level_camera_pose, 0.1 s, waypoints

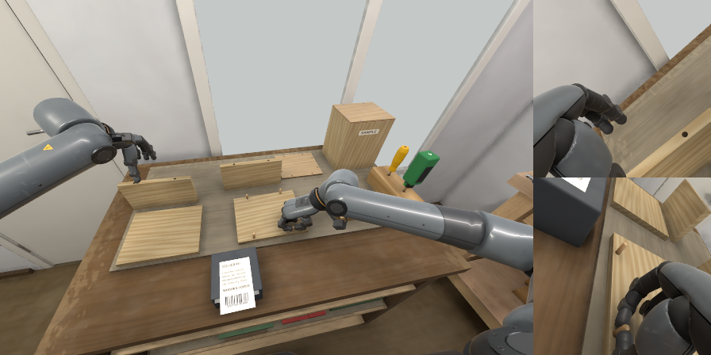R 83 542 345, 0 100 0, -99 0 17, 0, tips 17 37 107, 25 55 109, 6 45 64, -14 43 56. L -363 368 445, 0 100 0, 9 0 -100, 85, tips 17 4 124, 28 -97 125, 6 -98 124, -17 -97 121. Base. Head -8 43. Camera 575, 0 68 73, 100 0 0
R521635336500600500401500517000t500500500i500500500m500500500r500500500 L409592361500600500509500400085t500500500i500500500m500500500r500500500 B500500500 E500500

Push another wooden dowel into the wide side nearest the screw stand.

R521634336500600500401500517000t500498500i500501500m500499501 L423594366500600500508500400058t499487500i498516500m500514501r501514500 E500499
